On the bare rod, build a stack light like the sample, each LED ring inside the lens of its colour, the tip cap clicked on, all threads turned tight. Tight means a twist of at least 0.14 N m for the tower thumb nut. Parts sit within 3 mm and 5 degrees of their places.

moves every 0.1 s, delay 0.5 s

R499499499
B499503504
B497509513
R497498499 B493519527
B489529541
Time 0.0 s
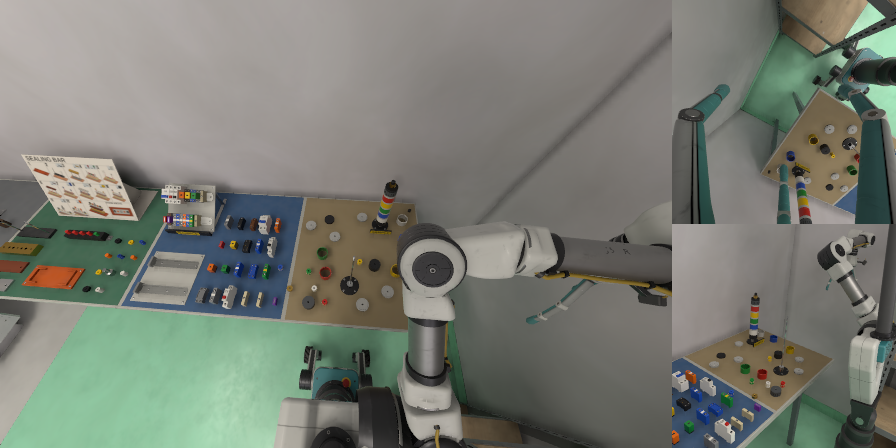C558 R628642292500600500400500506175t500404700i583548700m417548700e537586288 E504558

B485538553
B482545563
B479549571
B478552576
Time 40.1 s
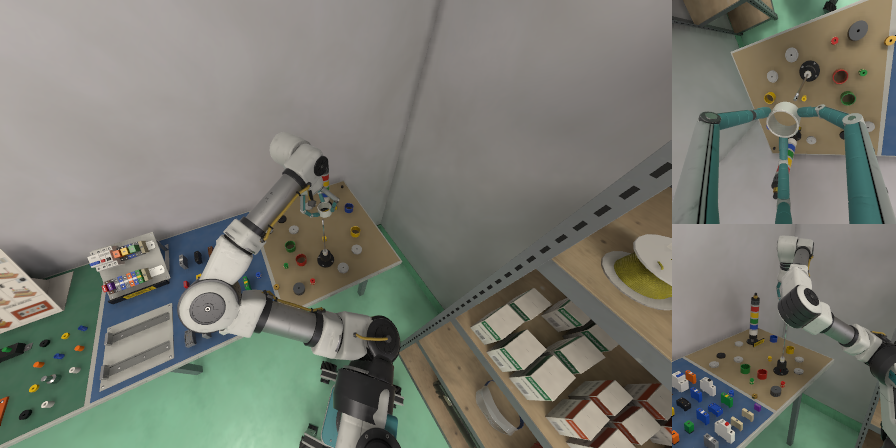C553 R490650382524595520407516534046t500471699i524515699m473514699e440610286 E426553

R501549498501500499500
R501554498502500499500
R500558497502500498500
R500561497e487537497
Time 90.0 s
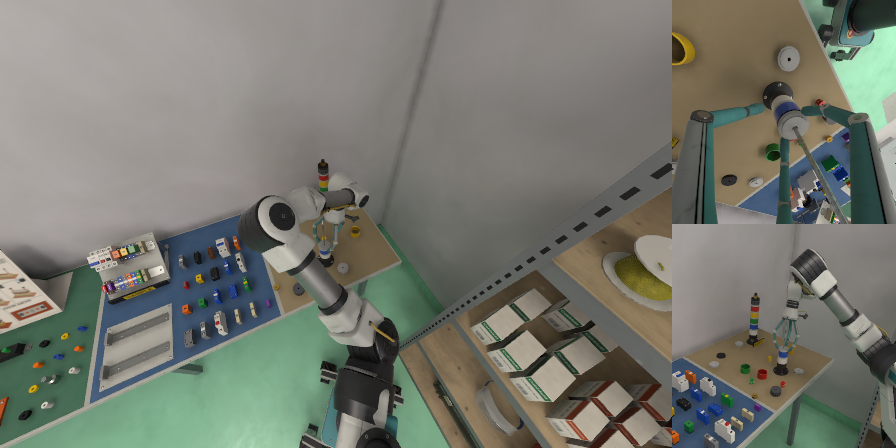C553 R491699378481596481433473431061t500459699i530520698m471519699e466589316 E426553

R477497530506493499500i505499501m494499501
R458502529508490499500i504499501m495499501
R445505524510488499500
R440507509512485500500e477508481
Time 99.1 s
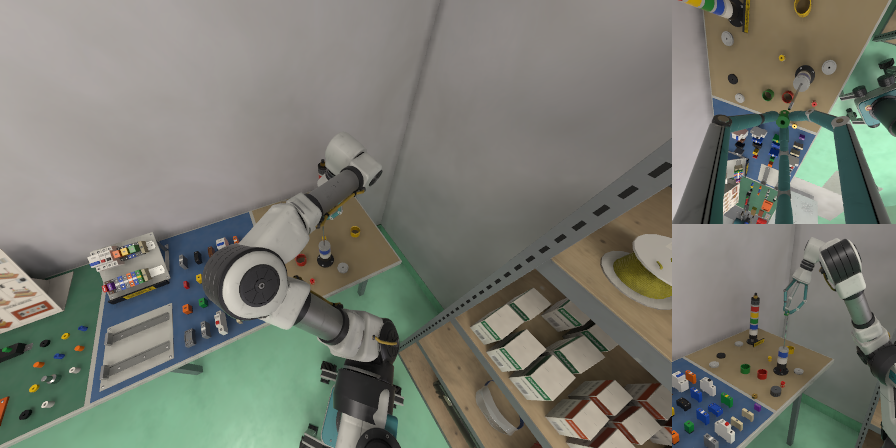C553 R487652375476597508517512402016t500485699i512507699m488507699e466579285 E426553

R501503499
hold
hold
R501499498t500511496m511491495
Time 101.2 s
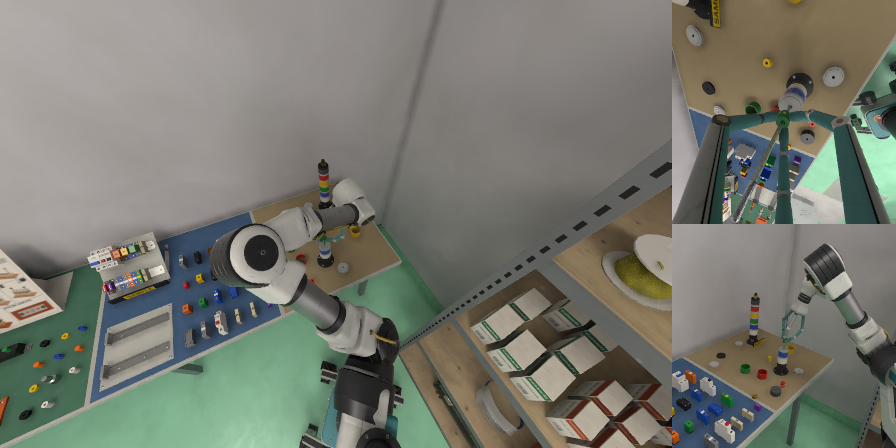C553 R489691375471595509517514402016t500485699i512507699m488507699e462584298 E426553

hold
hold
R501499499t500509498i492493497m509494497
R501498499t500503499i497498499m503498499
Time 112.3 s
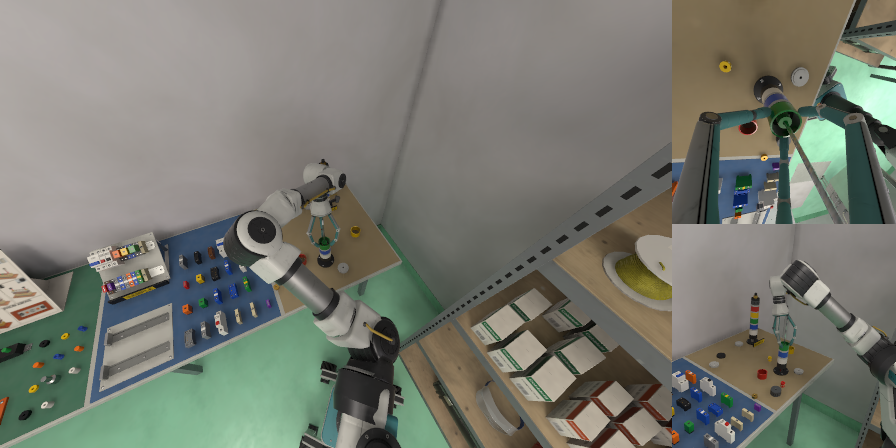C553 R488696376506595468516468407048t500470699i527516699m473516699e457598314 E426553

R499476528i509505500m491505500
R505483532501500500500
R520490529502501501500t500498501
R536496522504502501500
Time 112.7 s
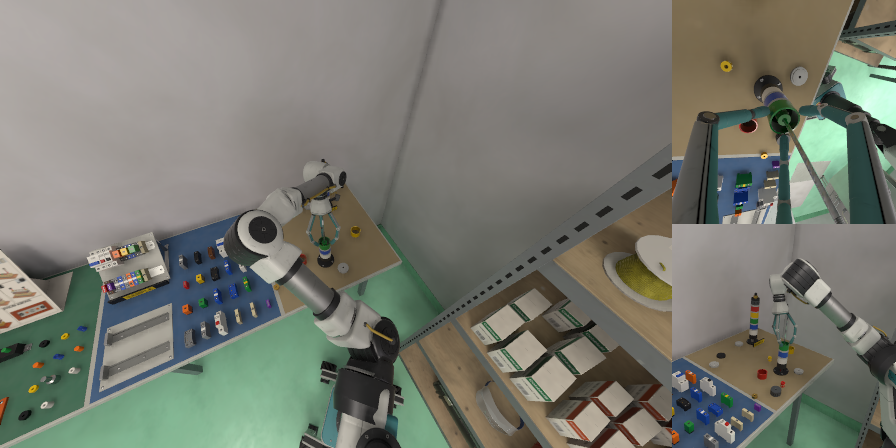C553 R488691376506595468516468407053t500467699i529517699m471517699e458596313 E426553

R551504509505503501500
R558512495507503501500e517490508
R555521478509504501500e511487496
R547527466510504501500e505485486
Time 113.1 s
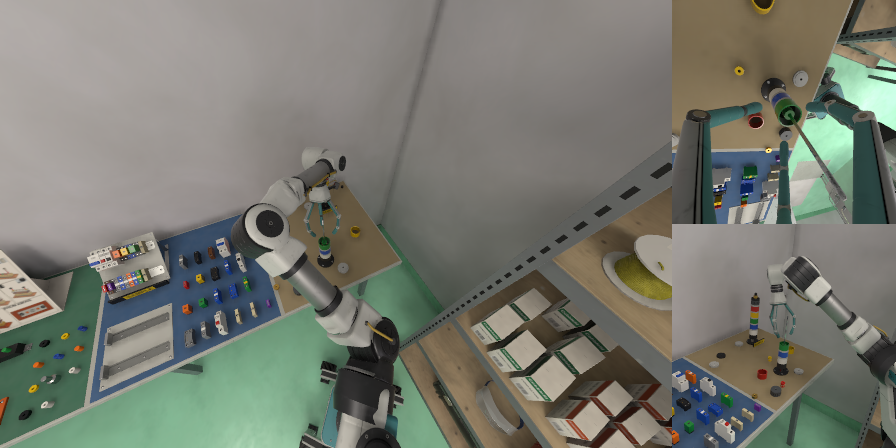C553 R488684386506595469516468406076t500455699i539523699m462522699e462596321 E426553

R530535459511505500500
R514541458511505500500
R497548461511505500500
R487551466510504500500
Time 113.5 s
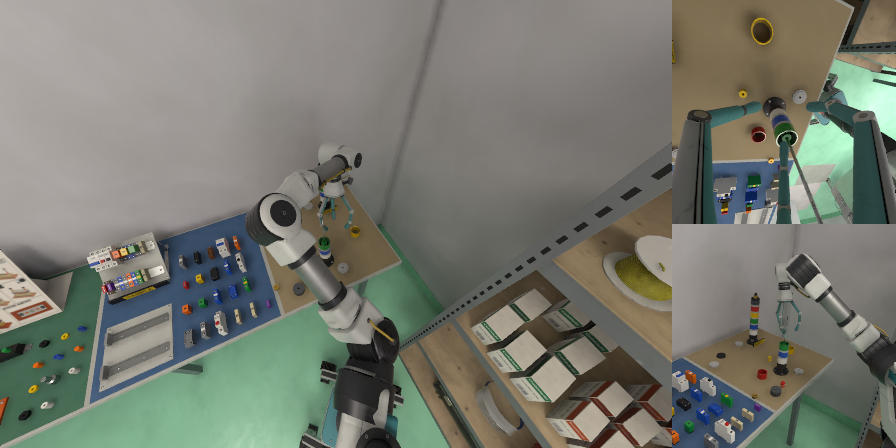C553 R505686389503597474513474404077t500454700i539523699m461522699e468592323 E426553

R484554473509504500500
R486553480508503500500
R492545487506503500500
R496533492
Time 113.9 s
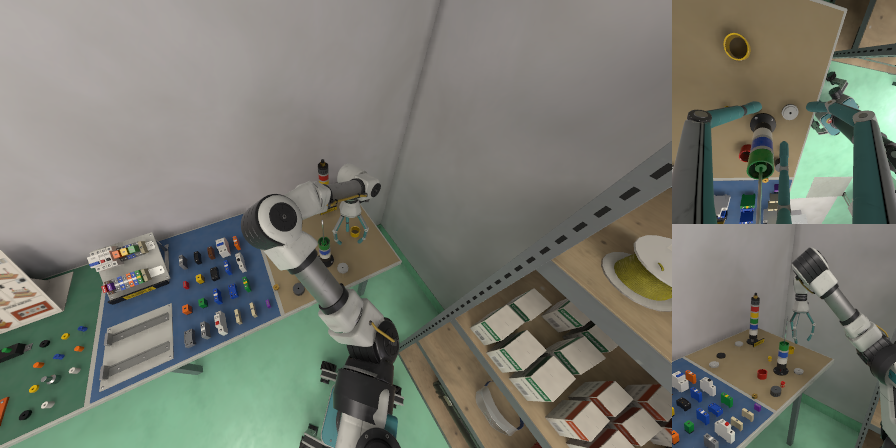C553 R514699377501599487507487401077t500454700i539523699m461522699e466589315 E426553

R499518496502501500500e504503511
hold
hold
hold
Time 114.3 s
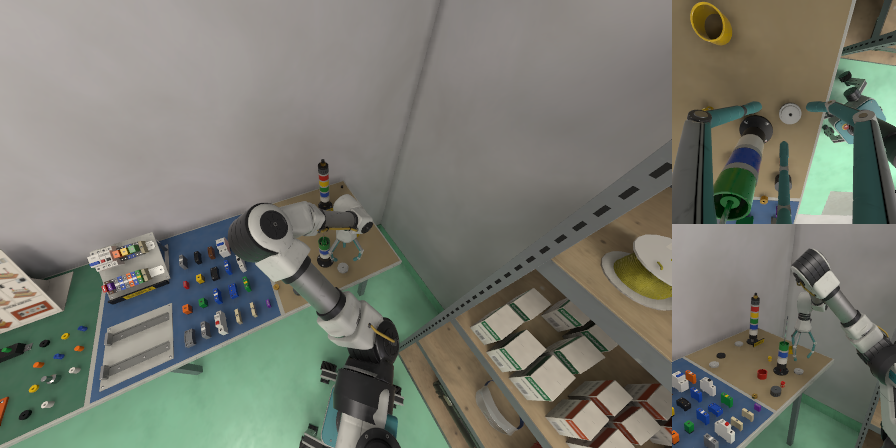C553 R509720369500600498503498400077t500454700i539523699m461522699e463590313 E426553

hold
hold
R501499499
hold
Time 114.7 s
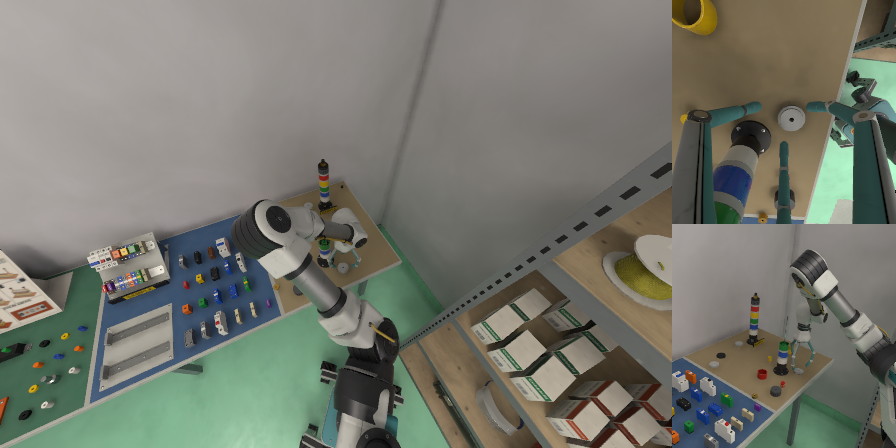C553 R508725369500600500502500400077t500454700i539523699m461522699e465590315 E426553

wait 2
R501507500
R501515500
R501520500
R500518500
R500511499
hold
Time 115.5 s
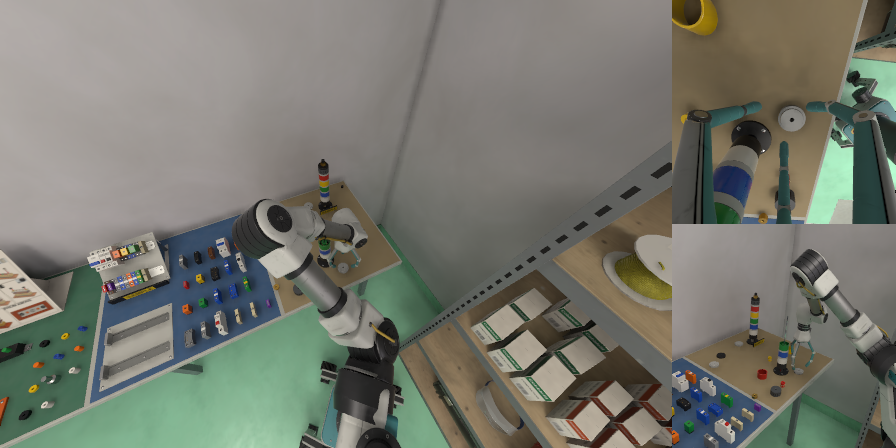C553 R508725369500600500502500400077t500454700i539523699m461522699e465590315 E426553

hold
hold
R501499499
hold
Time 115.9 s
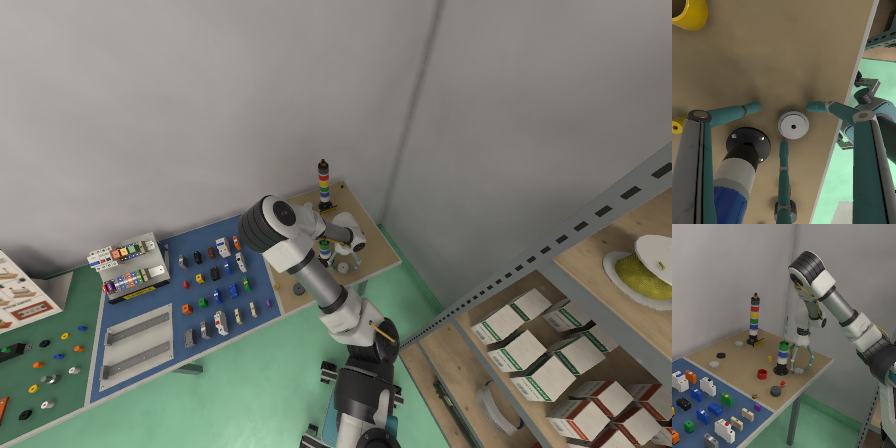C553 R508732369500600500502500400077t500454700i539523699m461522699e466592320 E426553

hold
R501499499
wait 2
Rt500506499i495497500m505497500
Rt500511499i491494500m509494500
Rt500512500i490494500m510494500
Rt500503500i496498500m504498500
Rt500506499i491495498m509495498
Rt500509498i486493497m514493497
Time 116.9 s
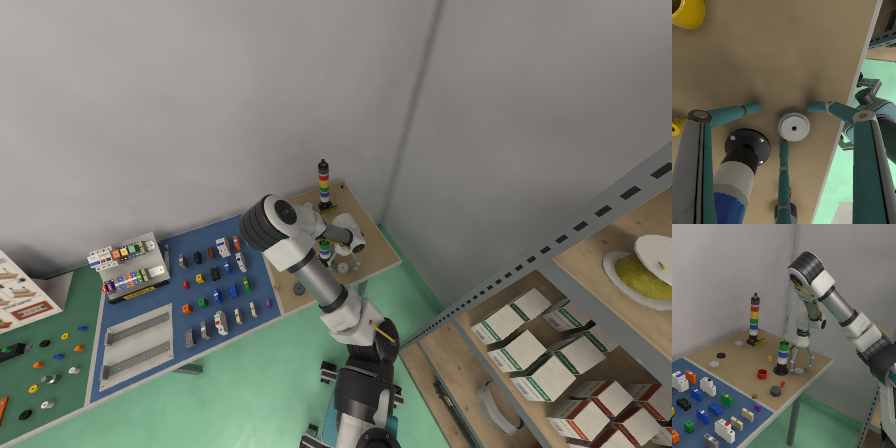C553 R508732369500600500502500400077t500455700i539523699m461522699e466592321 E426553

Ri487493497
hold
R501493499t500494502i498502501m502503501
R501482499i497503501m502504501
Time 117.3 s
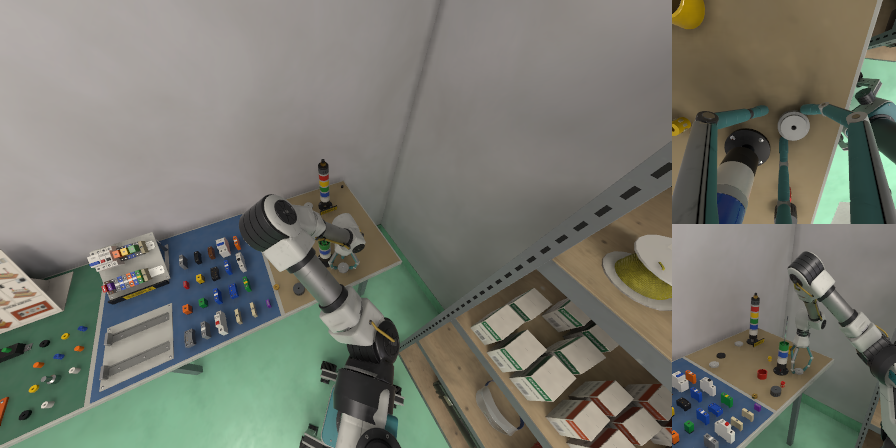C553 R508732369500600500502500400057t500466699i531517699m469517699e466593321 E426553

R500465499i496504501m503504501
R500450499m504502500
R499440499i495500500
R499435499i494499499m505500499
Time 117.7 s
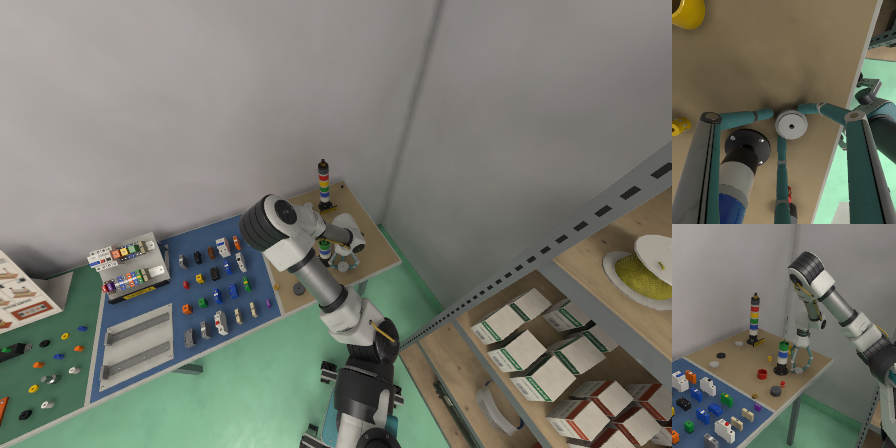C553 R509732369500600500502500400048t500473698i530514699m471513699e466592320 E426553

R498433500i494498499
R497433502i493498499m506500499
R495433503m506499499
R493434504i493497498m507499499e503491479
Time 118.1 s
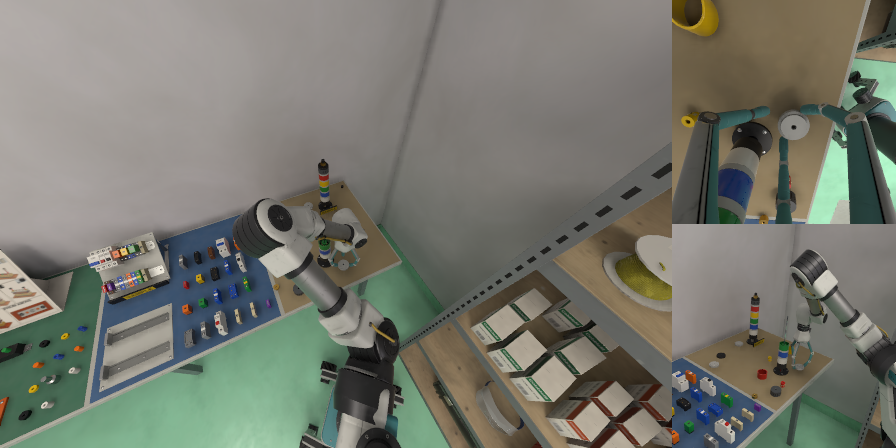C553 R508718369500600500502500400055t500468699i530518700m470517700e464588310 E426553

R490434503i492497498
R487435500m508498498
R485436496500501501500i492498498
R482436492m509498498
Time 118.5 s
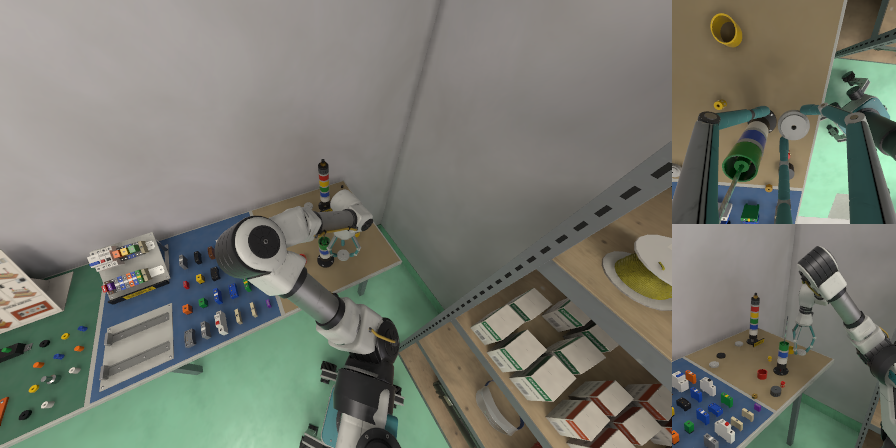C553 R507698370500600500502500400054t500468699i530518700m470518700e462585298 E426553

R479440492i491498498
R475447495
R470462502i490498498m510498498e497502496
R465479510e495505506
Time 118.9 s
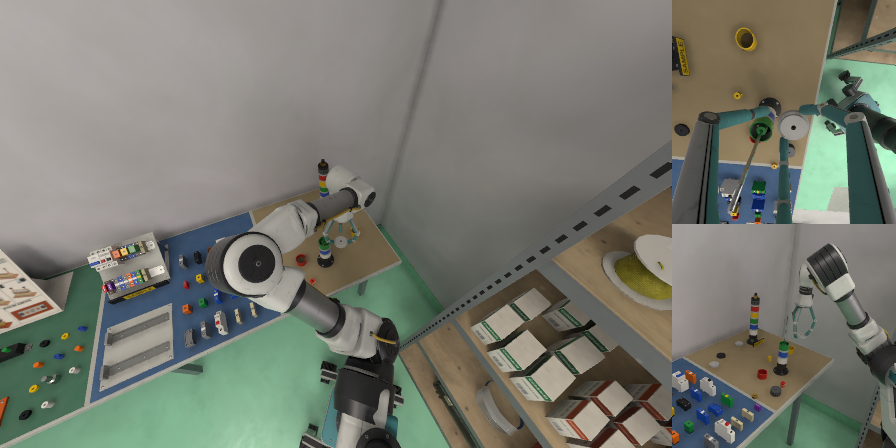C553 R503673371500600500502500400053t500468699i529516700m470517700e463582289 E426553

R466494514m511498498
R471502515i489498498
R481503511m511497498
R490501505m512497498
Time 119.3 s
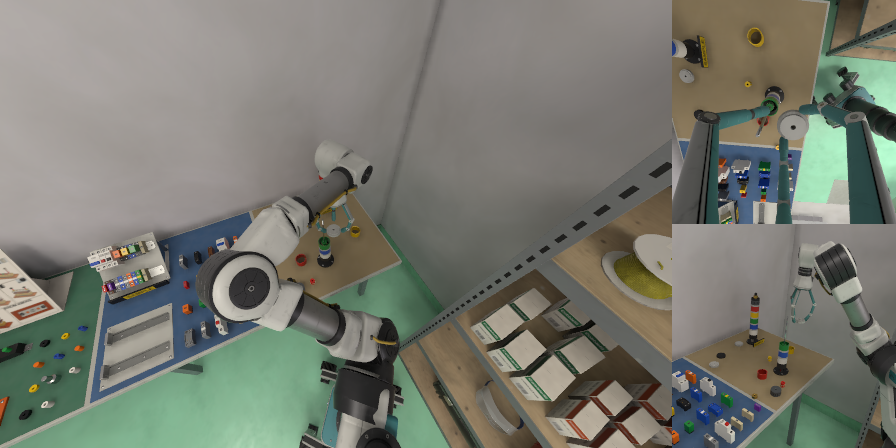C553 R496655370500600501501501400053t500468699i529516699m470517700e462581282 E426553

Ri488498498
hold
Rm513498498
Ri487498498
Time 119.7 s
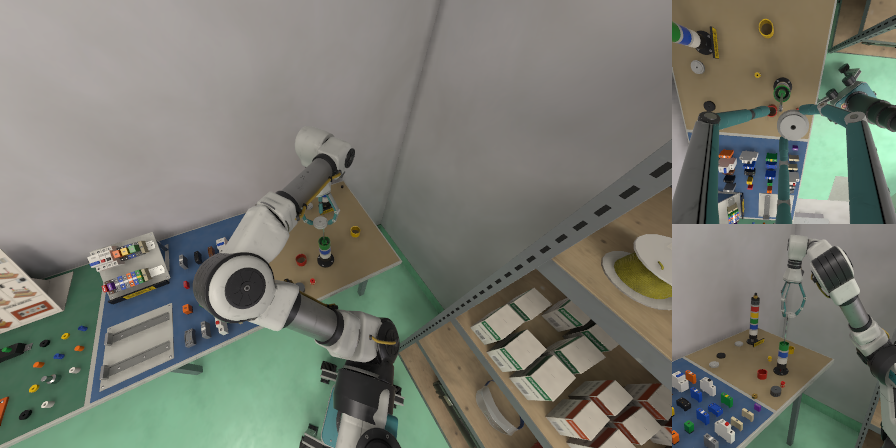C553 R485653374500600500501500400053t500468699i529516699m470517700e460584285 E426553

hold
Rm513498498
Ri486498498m514498498
hold
Ri485498498
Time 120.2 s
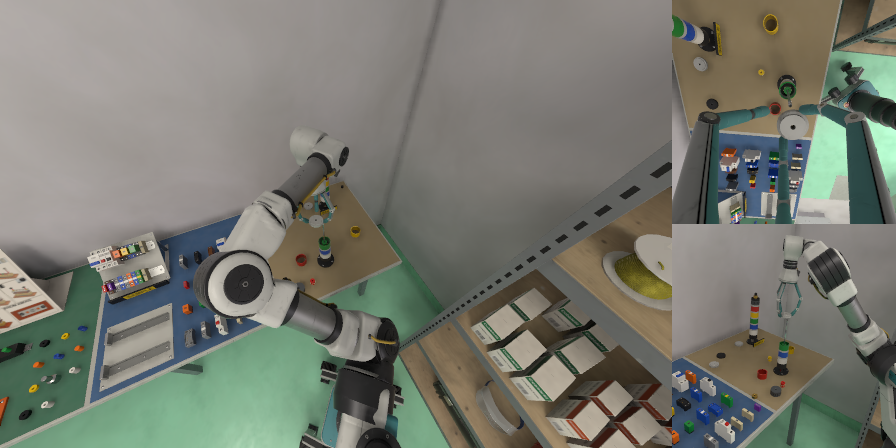C553 R483653375499600500501500400053t500468699i529516700m471516700e459584285 E426553

hold
Rm515499497
Ri484498497
R501498498i484497497
hold
Ri483497497m516498497
Ri483497496
Rm516498496
Rm517499496
R502498499i482497496
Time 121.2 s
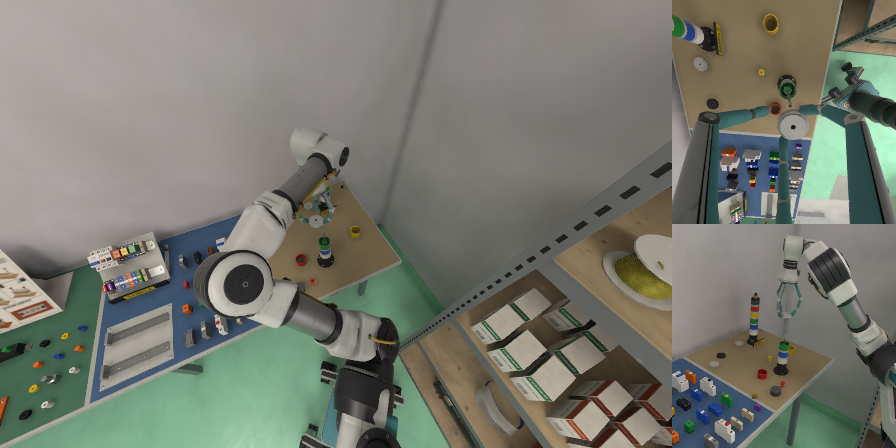C553 R483653375499600500501500400053t500468699i529517700m471516700e459584285 E426553

R506499503
R511499507500500499500
R515500511i482496496m518498496
R516500511i482496495
R512502508i481496495
R507504503499500500500m519498496
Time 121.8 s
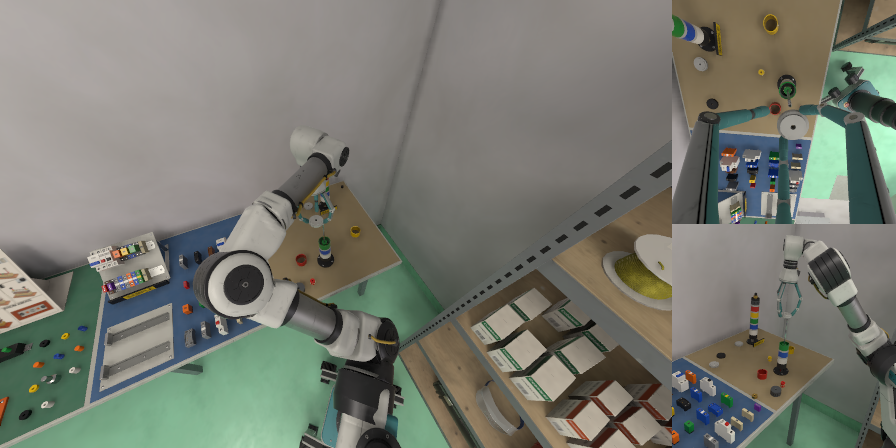C553 R483653376499600500501500400052t500468699i529516700m471516700e460584286 E426553

R502506499
R500508498
R500517498499500500500m520498496
R501529500497500500500m520498495
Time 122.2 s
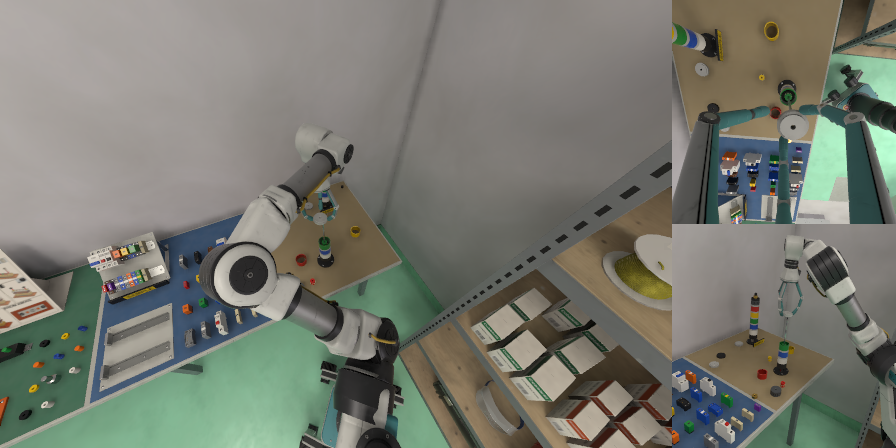C553 R488654379500600500501500400052t500468699i529516700m471516700e461583290 E426553

R501544502491500500500i480497495e498511532
R501555503484500500500m521498495
R501560504481500500500
R501561504481500500500
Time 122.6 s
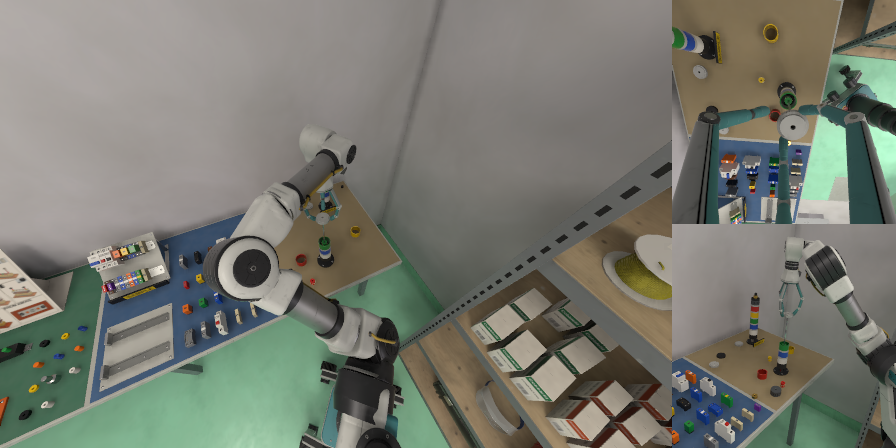C553 R488656380500600499501499400052t500468699i529516699m471516700e461584291 E426553

R501553502488500500500i480497496
R501542500494500500500m522497495
R501527498
R501516498i479496495
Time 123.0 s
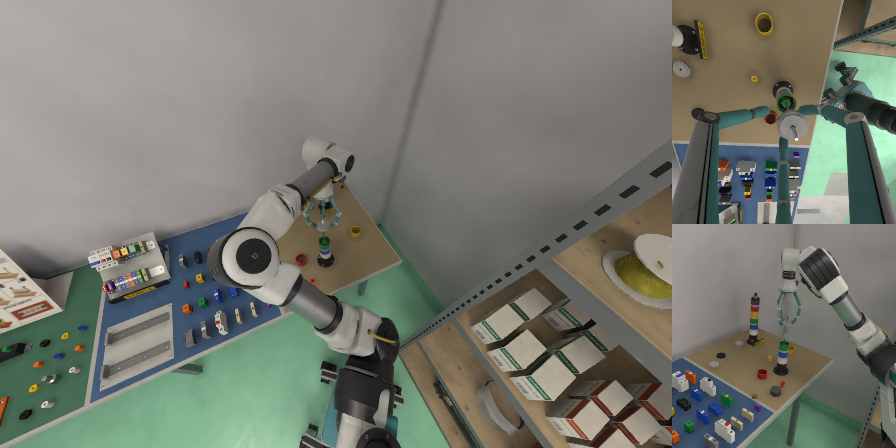C553 R488672380501599487501487401052t500468699i529516699m471516699e460589305 E426553

R501508498
Ri479495495m523496495
hold
Ri478495495
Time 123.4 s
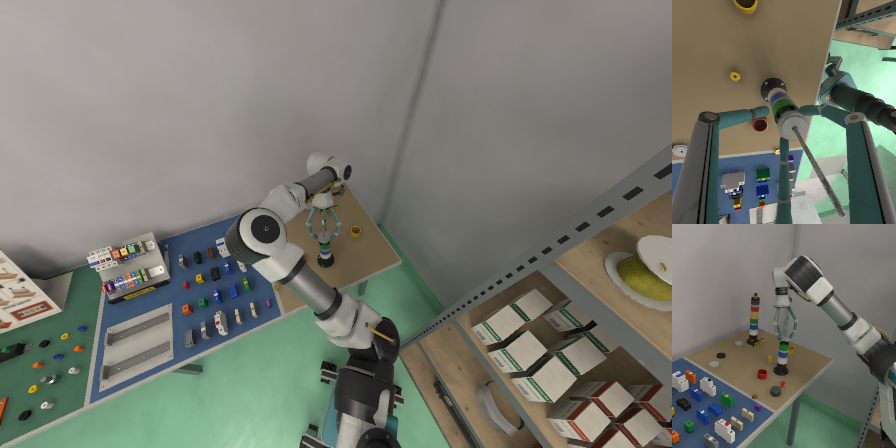C553 R488690379501596472501472404053t500468699i529517699m471517699e459596314 E426553

Rm524496495
Rt500496500i481497496m521497496
Rt500491500i486501497m515501497
R501498499i488501497m514501497
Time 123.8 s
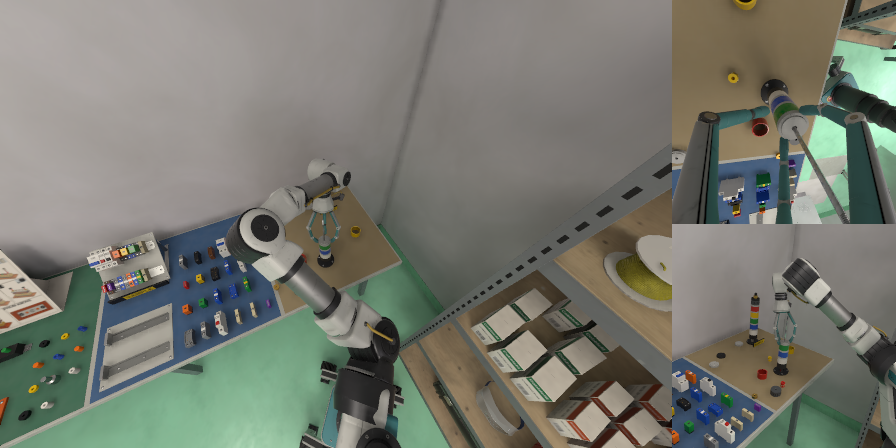C553 R488693379501596472501472404053t500468699i529516699m471517699e458597315 E426553

Ri489502497m513502497
R501496498i490502497m512502497
R501487498i491502498m511502497
R501477499i492502498m510502498e507493501
R501470506i493502499m509503498
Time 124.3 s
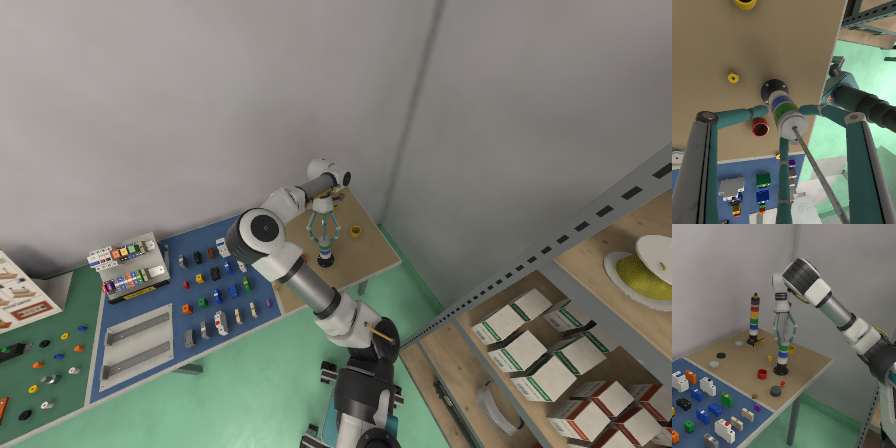C553 R488693380501596472501472404059t500461699i529517699m471517699e458597315 E426553

R501470514i494502499m507502499
R501477523500499500500i495501500m506502499
R500487528501497500500i497499500m505499499
R500504531503494501500i499498500
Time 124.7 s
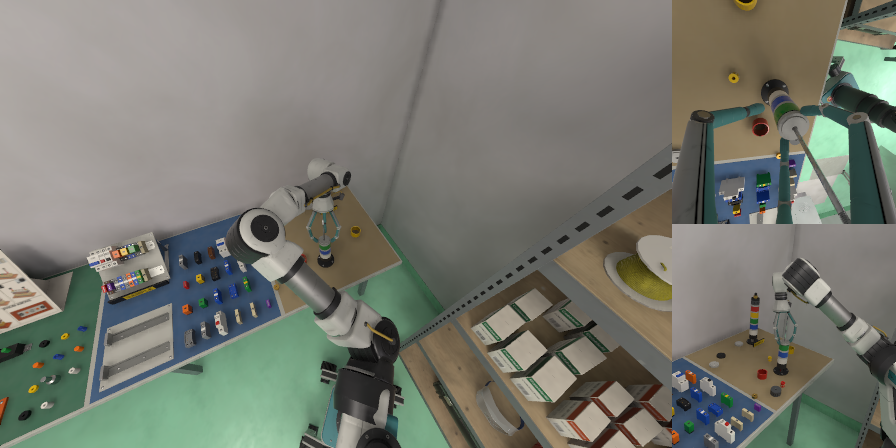C553 R489691379501596472501472404060t500460699i529519698m471519699e459595314 E426553

R499518531505490501500i507499501m493499501
R498531526507486501500i509499501m490499502
R497538520509483501500
R497541513510481502500
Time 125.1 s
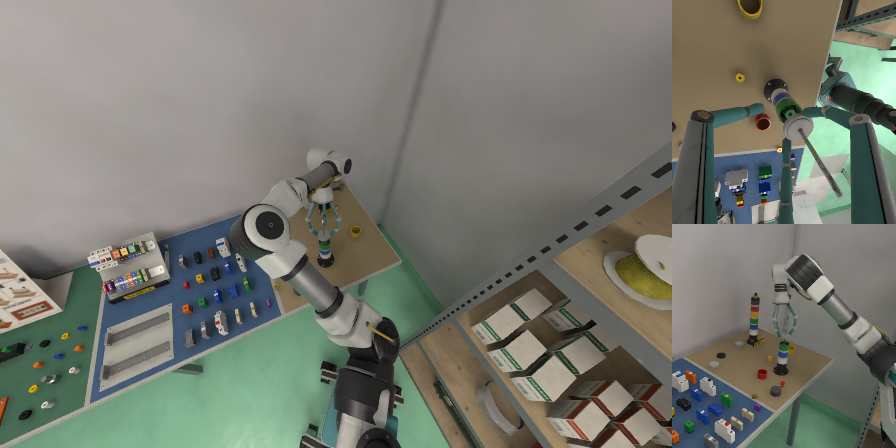C553 R488682385501596473502473404059t500460699i526522698m474522698e463594318 E426553

R498540508510480503500m498500500
R499540506510480503500m499500500e502500503
R499541505509480503500e504500505
R499544504509481504500
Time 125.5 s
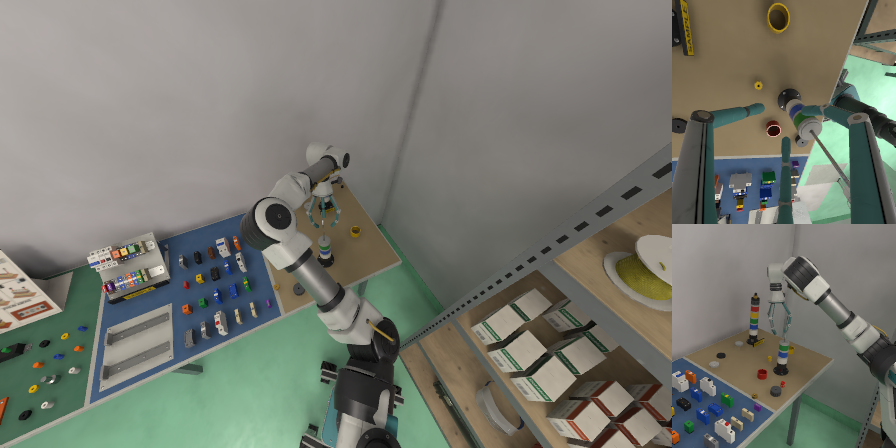C553 R488689396503597478514478404065t500460699i533520699m467520699e463598323 E426553

R499546503508483504500
R500540502506487503500
R501530500504491502500
R501517499
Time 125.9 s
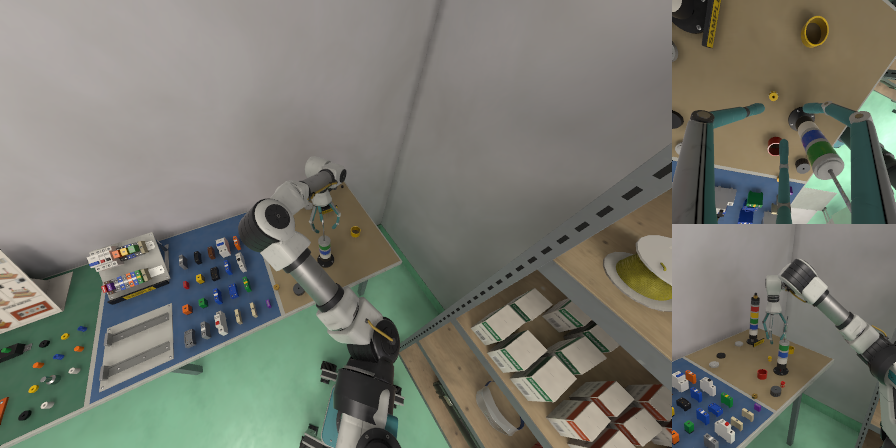C553 R487704401504599490537489408068t500460699i535520699m465520699e463598323 E426553

R501507498502498501500
hold
hold
R500497499500500500500
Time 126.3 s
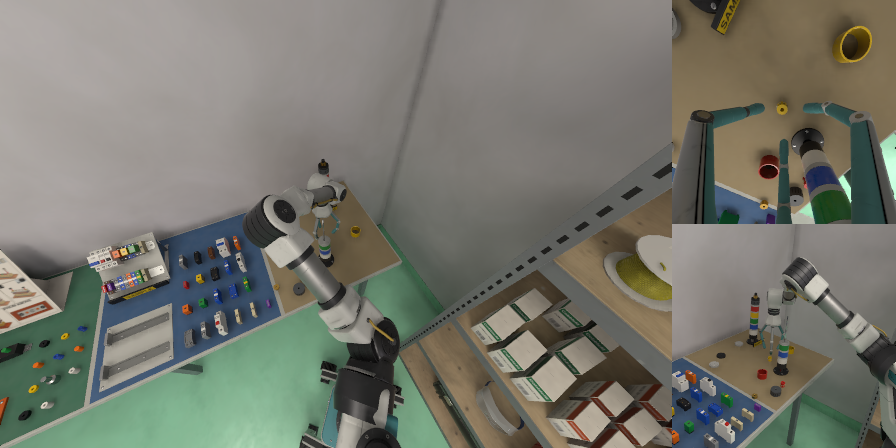C553 R486720403501600498555498416068t500460699i535520699m465520699e465598327 E426553

hold
hold
hold
R501507499t500503500i498499500m502499500
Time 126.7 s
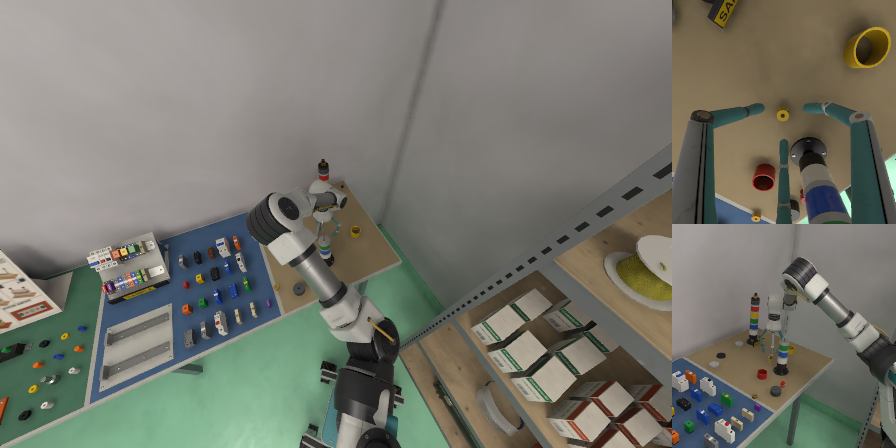C553 R486723403500600500557500418068t500460699i535520699m465520699e466598327 E426553

R500515500t500508500i493496500m507496500
R500521500t500501500i498499500m502499500
R500519500t500505499i493496499m508496499
R501512498t500503500i498499500m502499500
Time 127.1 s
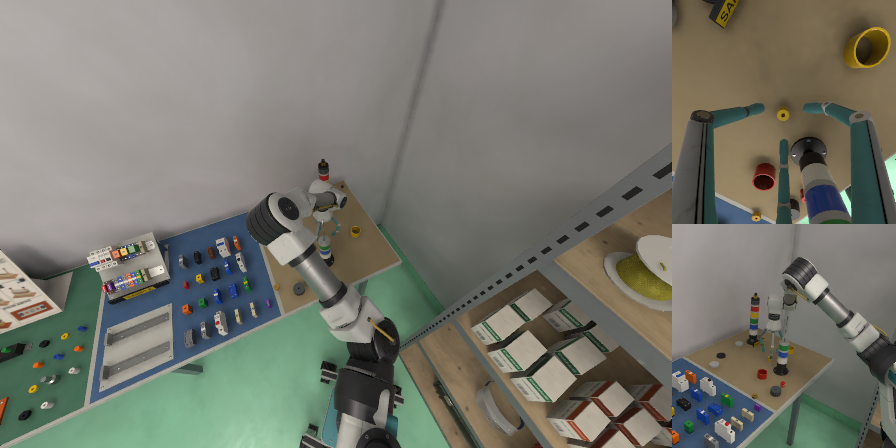C553 R486723403500600500557500418068t500460699i535520699m465520699e466598327 E426553

R501505498t500505500i496498500m504497500
Rt500504501i497499501m503498501
Rt500503499i496498499m505497499
Rt500507499i490494498m510494498
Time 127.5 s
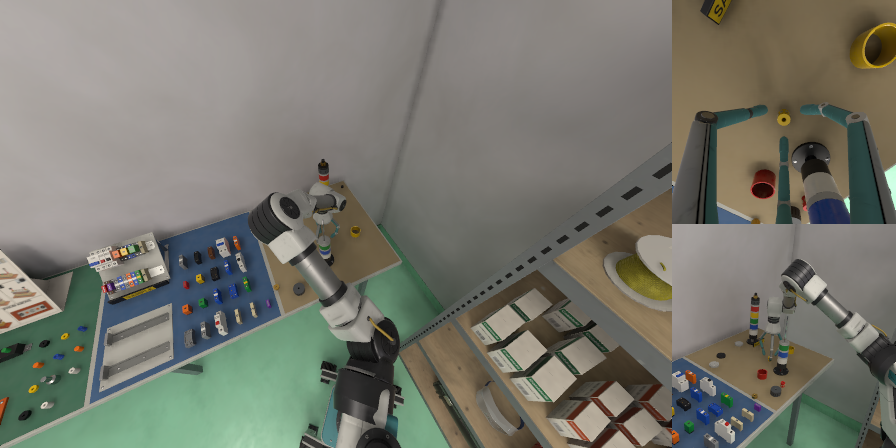C553 R486730403500600500557500418054t500466699i528516699m472517699e466601330 E426553

Rt500503500i498499500m502499500
Rt500507501i496498501m504498501
Rt500510501i494496501m507496501
Rt500512500i491494500m510494500
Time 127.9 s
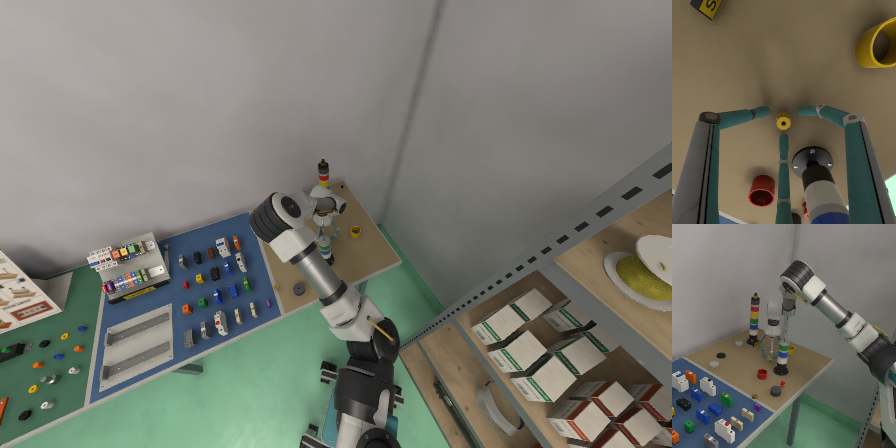C553 R486731403500600500557500418045t500470699i525515699m475514700e466601331 E426553

Rt500502499i498498499m503498499
Rt500506498i492496498m508496498
Rt500510496i488493495m512493495
Rt500511497i486493496m514492495
